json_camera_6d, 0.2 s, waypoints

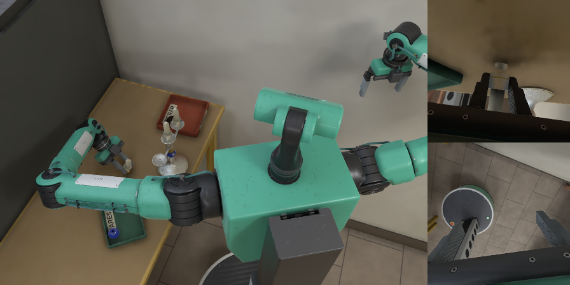R 530 -167 1326, 1 59 81, 98 -15 9, 110. L -342 96 1632, 58 68 45, 45 -73 52, 28. Base. Camera 2207, -1 -59 -81
{"right": {"position": [0.530, -0.167, 1.326], "rotation": [-0.174, -0.792, 0.585, 0.985, -0.146, 0.095], "gripper": 0.110}, "left": {"position": [-0.342, 0.096, 1.632], "rotation": [-0.677, 0.100, 0.729, 0.451, -0.727, 0.518], "gripper": 0.028}, "base": [0.000, 0.000, 0.000]}

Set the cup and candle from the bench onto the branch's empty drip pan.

{"right": {"position": [0.530, -0.167, 1.326], "rotation": [-0.174, -0.793, 0.584, 0.985, -0.146, 0.095], "gripper": 0.110}, "left": {"position": [-0.342, 0.093, 1.635], "rotation": [-0.617, 0.253, 0.745, 0.350, -0.760, 0.547], "gripper": 0.001}, "base": [0.000, 0.000, 0.000]}
